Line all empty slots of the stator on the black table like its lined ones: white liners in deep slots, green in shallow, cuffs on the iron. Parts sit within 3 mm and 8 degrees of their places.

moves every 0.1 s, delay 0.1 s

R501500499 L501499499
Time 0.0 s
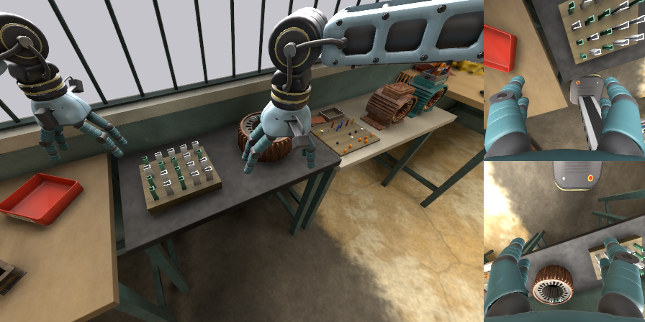C545 R519576324500600500401500489112t519434631i519566631m481566631r481434631e584510285 L414578334500600500599500512112t519566631i519434631m481434631r481566631e387534263 E494545

B501500504
B505499513
B510498526
B515497540
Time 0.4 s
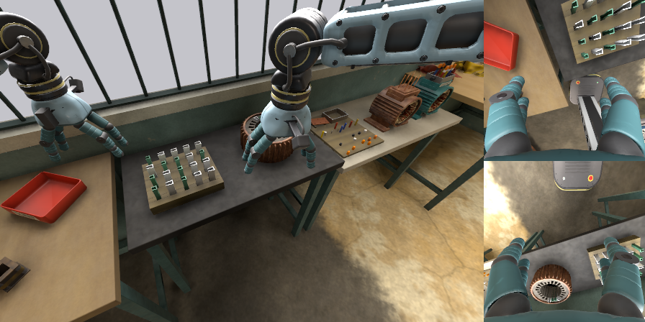C545 R519576325500600500401500489112t519434631i519566631m481566631r481434631e584510285 L414578335500600500599500511112t519566631i519434631m481434631r481566631e387534265 E494545

B520497552
B523497562
B526496569
B528496574
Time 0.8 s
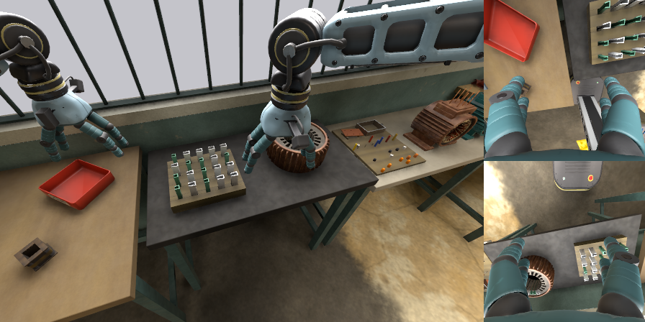C545 R519577325500600500401500489112t519434631i519566631m481566631r481434631e585510282 L414578334500600500599500511112t519566631i519434631m481434631r481566631e388534265 E494545

B529496577
B529496578
B528496576
R500499498 B527496571
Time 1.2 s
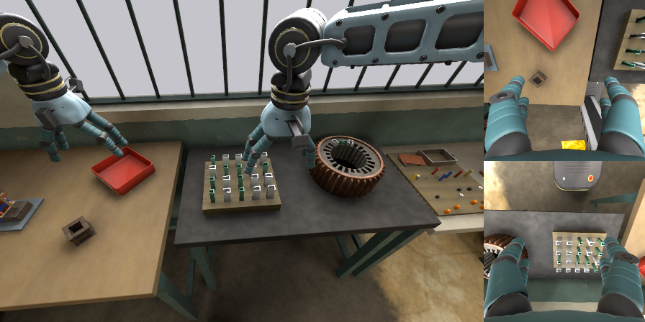C545 R519577324500600500401500489112t519434631i519566631m481566631r481434631e586510281 L414578334500600500599500511112t519566631i519434631m481434631r481566631e388534265 E494545

B524497563
B521497554
B516498543
B511498531
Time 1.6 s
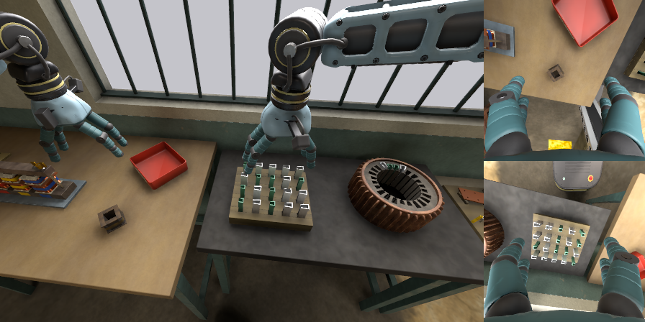C545 R519576324500600500401500489112t519434631i519566631m481566631r481434631e585510282 L414578334500600500599500511112t519566631i519434631m481434631r481566631e387534264 E494545

B506499518
hold
hold
hold
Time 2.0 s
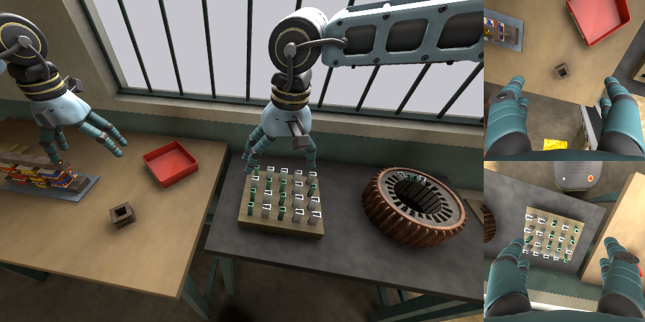C545 R519576324500600500401500489112t519434631i519566631m481566631r481434631e584510285 L414578334500600500599500511112t519566631i519434631m481434631r481566631e387534263 E494545

hold
hold
hold
hold
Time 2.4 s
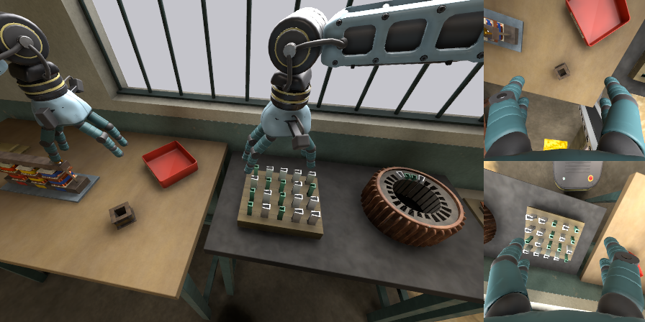C545 R519576324500600500401500489112t519434631i519566631m481566631r481434631e584510285 L414578334500600500599500511112t519566631i519434631m481434631r481566631e387534263 E494545

hold
E493500
E471501
E438501
E405502
E383502
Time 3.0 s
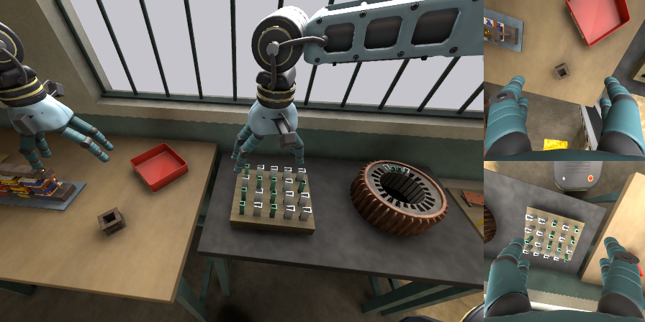C545 R510576326500600500402500479112t519434631i519566631m481566631r481434631e578510293 L404578326500600500598500521112t519566631i519434631m481434631r481566631e384534252 E488545

E378503
E391502
E421502
hold
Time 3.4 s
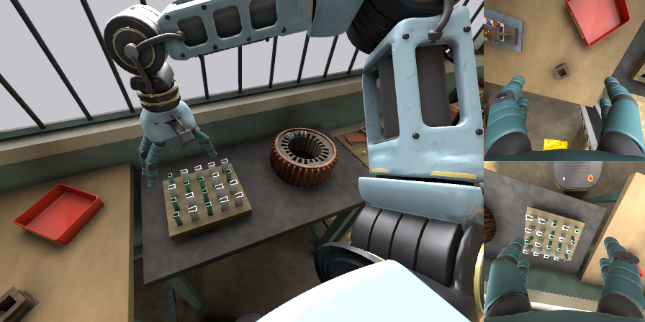C546 R463576319500600500423500436112t519434631i519566631m481566631r481434631e539510322 L370578269500600500577500564112t519566631i519434631m481434631r481566631e387534195 E460546

hold
hold
hold
hold
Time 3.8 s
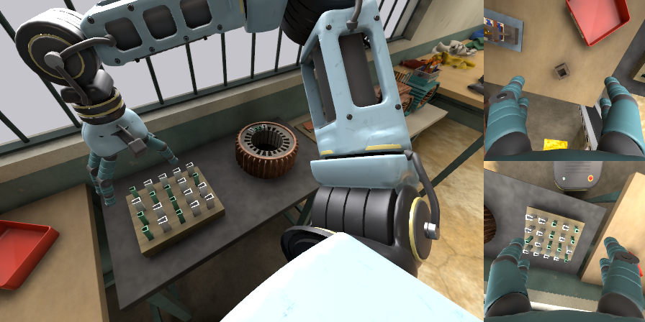C546 R450576313500600500434500425112t519434631i519566631m481566631r481434631e524510327 L365578249500600500566500575112t519566631i519434631m481434631r481566631e393534178 E451546

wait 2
R501500500500499500500t500512500i500488500m500488500r500512500
R500500499500497500500
R498500499500494500500t500511500i500489500m500489500r500511500
R497499498500491500500t500510499i500490499m500490499r500510499
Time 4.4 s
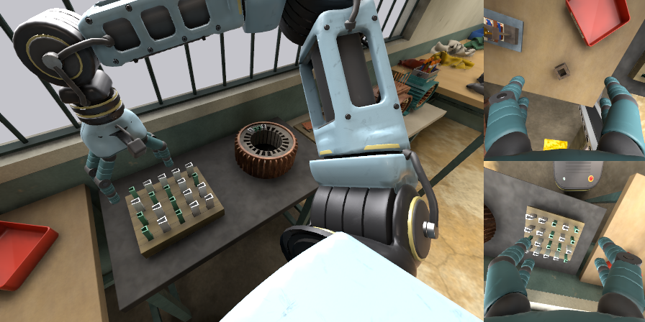C546 R450576312500600500436500423095t519445631i519556632m481556632r481444632e524510327 L365578249500600500566500575112t519566631i519434631m481434631r481566631e393534178 E451546

R496499497500488500500t500511500i500490500m500490500r500510500
R494499496500485500500t500511500i500489500m500489500r500511500
R493500496500482500500t500512500i500489500m500489500r500511500
R492500496500480500500t500511500i500489500m500489500r500511500
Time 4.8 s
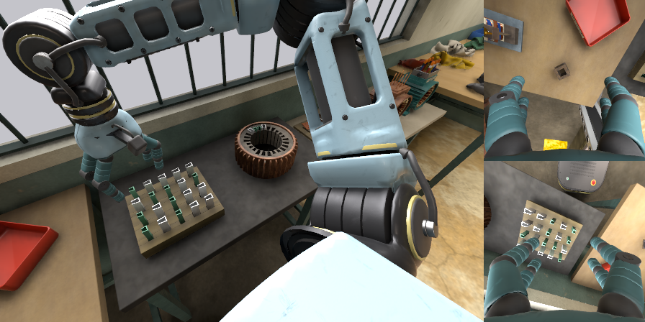C546 R448576312501600500447500415070t519458631i519544631m481544631r481456631e522510328 L365578249500600500566500575112t519566631i519434631m481434631r481566631e393534178 E451546

R491500496500479501500t500512500i500489500m500489500r500511500
R490499495500478501500t500512500i500488500m500488500r500512500
R490500495500478501500t500512500i500488500m500488500r500512500
R490499495500479500500t500506500i500488500m500488500r500512500
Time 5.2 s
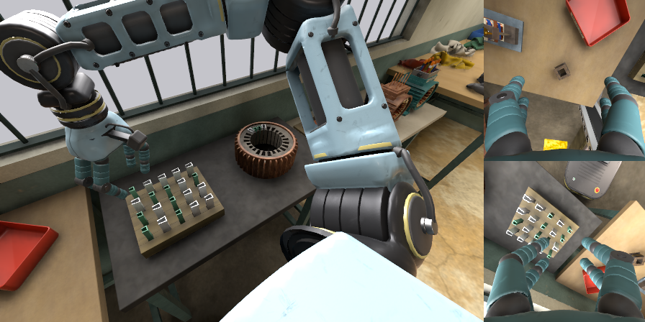C546 R444576310500600500470500405042t519473631i519531632m481531632r481469632e519512328 L365578249500600500566500575112t519566631i519434631m481434631r481566631e393534178 E451546

R491500495500479500500t500506500i500494500m500494500r500506500
R491499495500479500500i500494500m500494500r500506500
R491500494500479501500t500505499i500493498m500493498r500507498
R491500494500479501500t500512496i500482494m500482494r500518494
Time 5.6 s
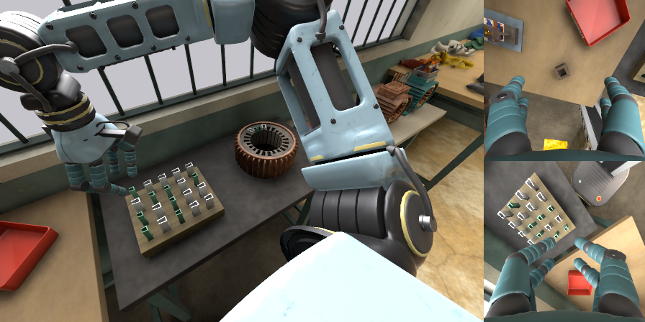C546 R441576309501600500494500400026t519480631i519522632m481522632r481478632e515514328 L365578249500600500566500575112t519566631i519434631m481434631r481566631e393534178 E451546

R491502495500479501500t500499500i500499500m500499500r500501500
R492507495500478500500t500496501
R492517495500478500500
R493530495500479500500
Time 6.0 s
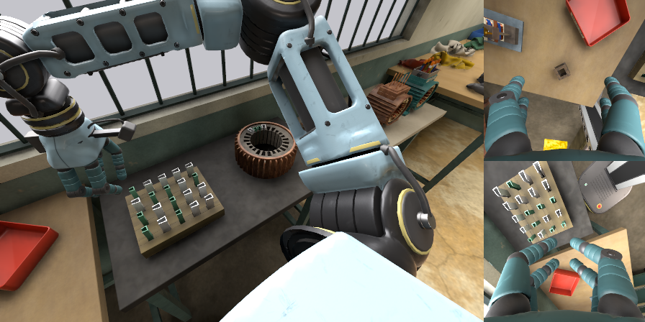C546 R437577307500600500519500402020t519481631i519517631m481517631r481483631e511516328 L365578249500600500566500575112t519566631i519434631m481434631r481566631e393534178 E451546

R494545495500480500500e485517504
R495557496500480501500e484521505
R496566497500483501500
R497569497500485501500
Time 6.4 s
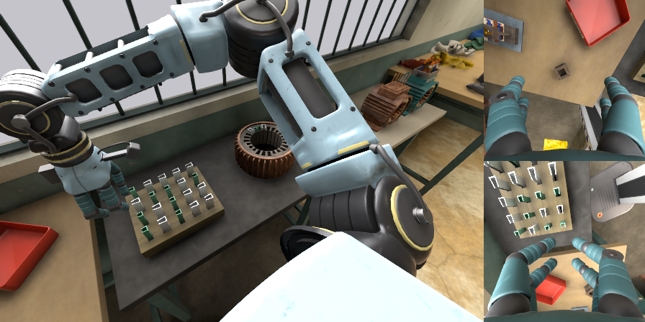C546 R435593305501600500542500409023t519480631i519519631m481519631r481481631e506521329 L365578249500600500566500575112t519566631i519434631m481434631r481566631e393534178 E451546

R499564497500489501500
R500555498500492501500
R501540499
R501527500
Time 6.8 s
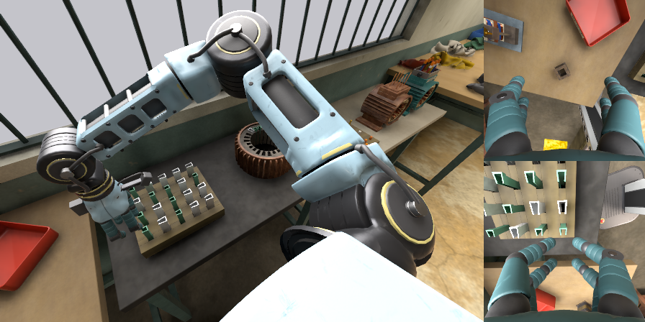C546 R434614305501600500553500415023t519480631i519520631m481520631r481480631e501530330 L366578249500600500566500575112t519566631i519434631m481434631r481566631e394534178 E451546

R501514500
hold
hold
R502500500500500500500
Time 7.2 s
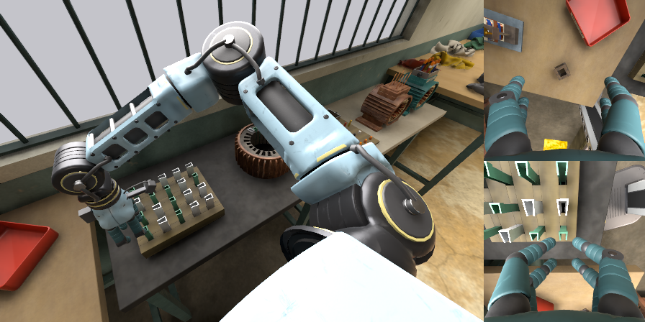C546 R434619305500600500554500416023t519480631i519520631m481520631r481480631e499533331 L365578249500600500566500575112t519566631i519434631m481434631r481566631e394534178 E451546

hold
hold
hold
hold
R502499500
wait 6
R501505501
R501510502
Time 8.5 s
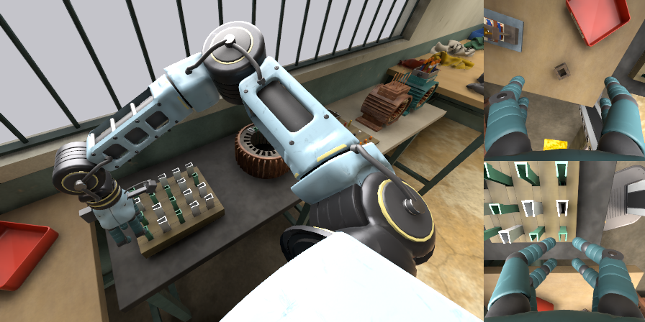C546 R434619305500600500554500416023t519480631i519520631m481520631r481480631e499533331 L365578249500600500566500575112t519566631i519434631m481434631r481566631e394534178 E451546

R501516502
R501517501
R502514500
R502510499
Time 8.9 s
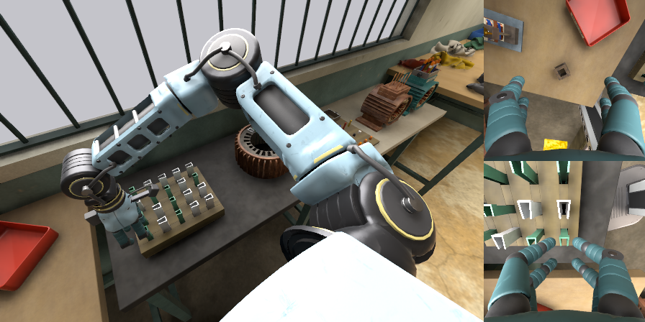C546 R434624305500600500554500416023t519480631i519520631m481520631r481480631e498535331 L365578249500600500566500575112t519566631i519434631m481434631r481566631e394534178 E451546

hold
hold
R501500500
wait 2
Rt500505500i500495500m500495500r500505500
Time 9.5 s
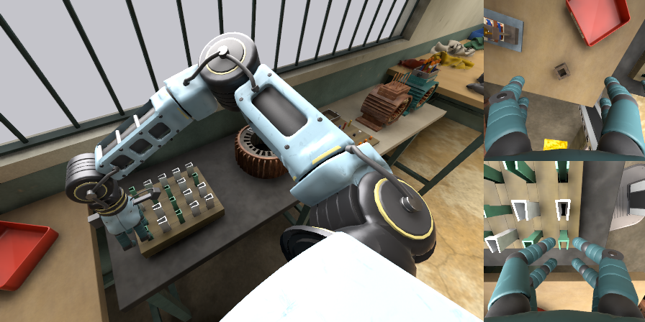C546 R434626305500600500554500416023t519480631i519520631m481520631r481480631e498537331 L365578249500600500566500575112t519566631i519434631m481434631r481566631e394534178 E451546

hold
Rt500505500i500495500m500495500r500505500
Rt500505500i500495500m500495500r500505500
Rt500505500i500495500m500495500r500505500
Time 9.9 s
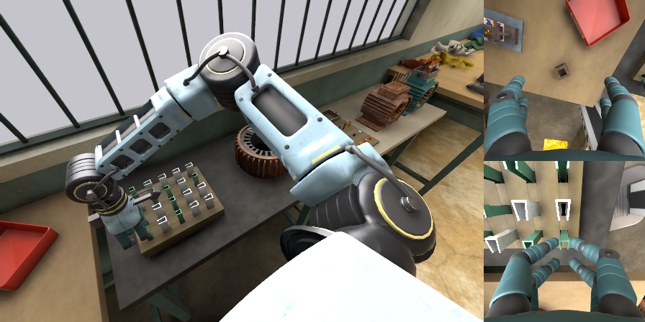C546 R434626305500600500554500416013t519485631i519515631m481515631r481485631e498537331 L365578249500600500566500575112t519566631i519434631m481434631r481566631e394534178 E451546

Rt500500499i500499500m500495500r500505500
Rt500499500m500495500r500505500
Rm500495500r500505500
Rm500495500r500505500
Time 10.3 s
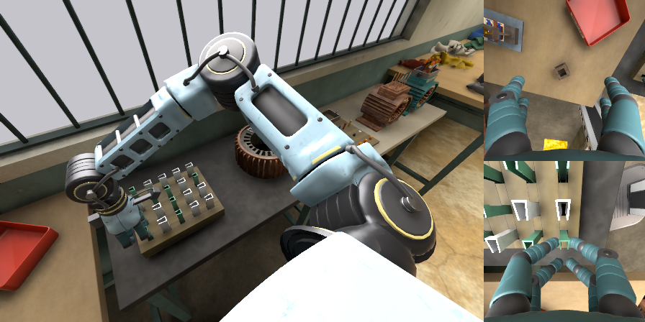C546 R434626305500600500554500416013t519485631i519514632m481509631r481491631e498537331 L365578249500600500566500575112t519566631i519434631m481434631r481566631e394534178 E451546

Rt500503499i500494498m500496498r500504498
Rt500507497i500489496m500492496r500508496
Rt500511495i500484493m500487492r500513492
R501494500m500488493r500512493
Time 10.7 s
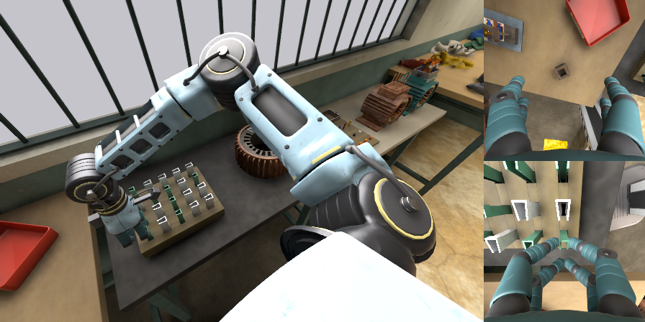C546 R434626305500600500554500416010t519486631i519513631m481506631r481494631e498537331 L365578249500600500566500575112t519566631i519434631m481434631r481566631e394534178 E451546

R501485500i500485494m500488494r500512494
R501469500t500509497
R502451500
R502438500500498500500e514474498
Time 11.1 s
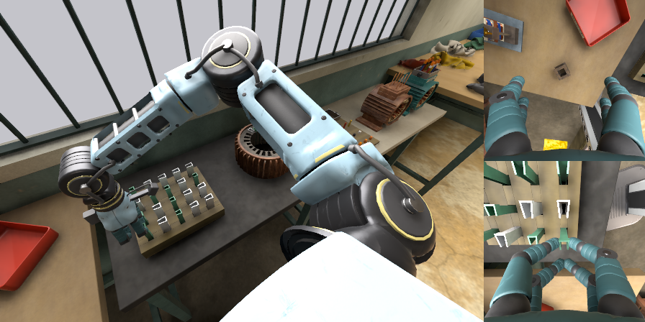C546 R434620305500600500554500416009t519487630i519512631m481506630r481494630e499535331 L366578249500600500566500575112t519566631i519434631m481434631r481566631e394534178 E451546

R504433500500493500500e516472497
R508442503500485500500
R514459509500475500500
R523477518500465499500
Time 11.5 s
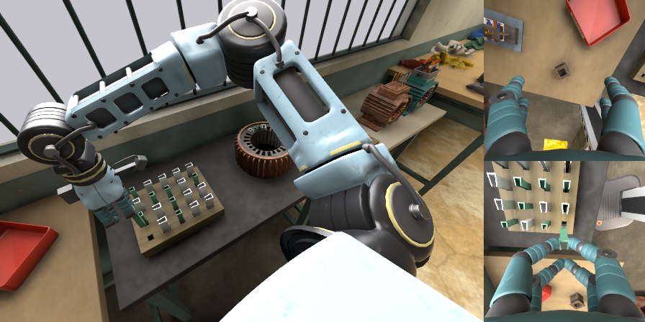C546 R435599306499600500562501421009t519487631i519512631m481506630r481494630e504526331 L365578249500600500566500575112t519566631i519434631m481434631r481566631e393534178 E451546

R532489527500455499500
R542496537500449499500
R551499546500446500500
R558500555500444500500e566518520
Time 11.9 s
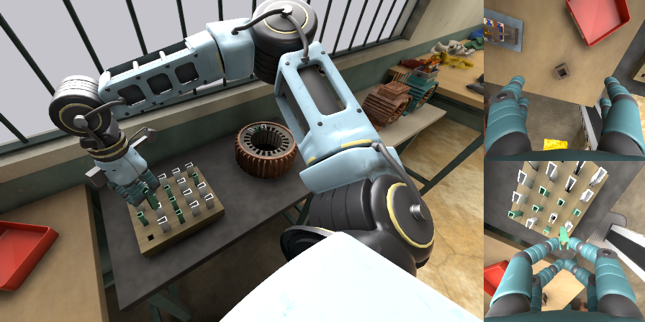C546 R446595315500600500592500462009t519487631i519512631m481506630r481494630e516527336 L365578249500600500566500575112t519566631i519434631m481434631r481566631e394534178 E451546

R562500561500444500500e571522515
R564500565500444499500e570523508
R565501567501444499500e567526502
R564501568501444499500
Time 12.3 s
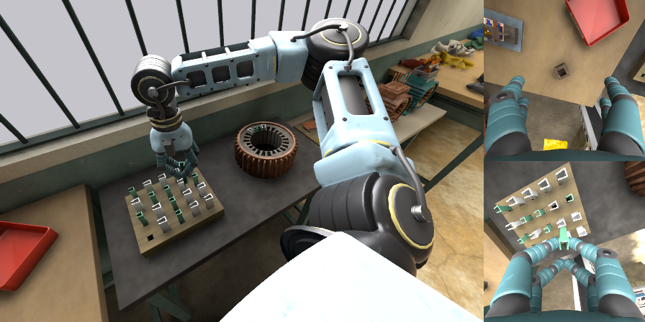C546 R465595335499600499597501525009t519487631i519512631m481506630r481494630e539534342 L365578249500600500566500575112t519566631i519434631m481434631r481566631e393534178 E451546

R563500569501443499500
R563500571501443499500
R562500572501444499500
R559500571501444499500
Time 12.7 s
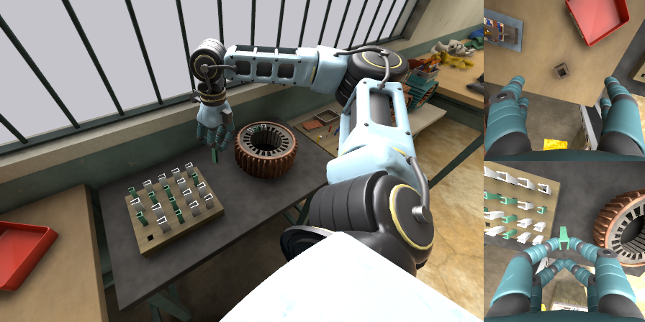C546 R486595359499600499561501579009t519487631i519512631m481506630r481494630e559543340 L365578249500600500566500575112t519566631i519434631m481434631r481566631e393534178 E451546

R555500568501444499500
R548500561501447499500
R540500553501453499500
R530502542502462500500
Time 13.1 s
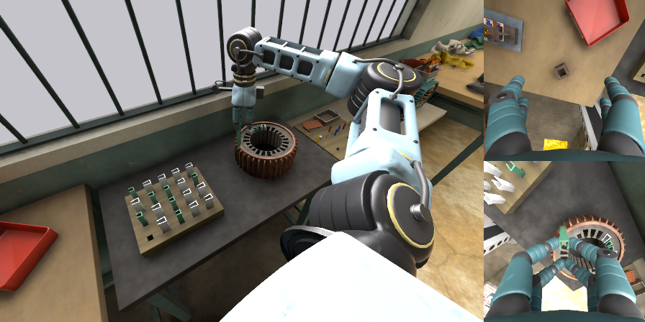C546 R503595381500600499503501600009t519487631i519512631m481506630r481494630e566548338 L365578249500600500566500575112t519566631i519434631m481434631r481566631e393534178 E451546

R521505530502472500500
R513507519501481500500e496496501
R507508510501490499500
R503506504
